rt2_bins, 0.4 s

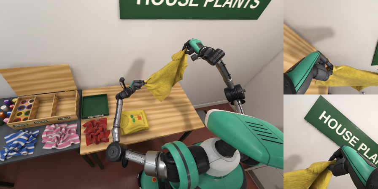R 606 -35 553, 62 6 -78, 78 7 62, 0, tips 12 41 122, 17 54 124, 7 45 63, -10 43 56, -22 41 51. L 614 186 304, 3 -100 9, -92 1 40, 0, tips 9 -44 122, 18 -47 123, 6 -45 63, -10 -43 56, -22 -42 51. Base. Camera -17 449 971, 60 -24 -76, -25 -96 10

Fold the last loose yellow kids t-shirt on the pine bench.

0 126 115 124 127 132 123 255 128 128 128 128 128 128 128 128 128 128 128 128 128 128 128 125 134 143 146 99 144 255 128 128 128 128 128 128 128 128 128 128 128 128 128 128 128 128 128 128
